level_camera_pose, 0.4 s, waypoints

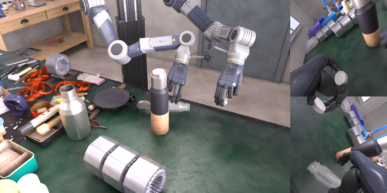R 101 560 860, -25 97 5, -17 0 -99, 73, tips 15 3 124, 24 91 125, 6 91 125, -10 40 66, -22 39 59. L 265 512 741, 0 100 0, 52 0 85, 34, tips 16 -22 124, 24 -71 125, 6 -70 125, -10 -43 56, -22 -42 51. Camera 646, -3 55 84, 100 5 0
R525640465475597505483500401073t500500500i500500500m500500500r500500500l500500500 L566628435500600500552500585034t500500500i500500500m500500500r500500500l500500500

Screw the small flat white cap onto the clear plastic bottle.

R525645465475597505483500401073r500500499 L566628435500600500552500585019t501494499i499505499m500502500r500501501l500501501
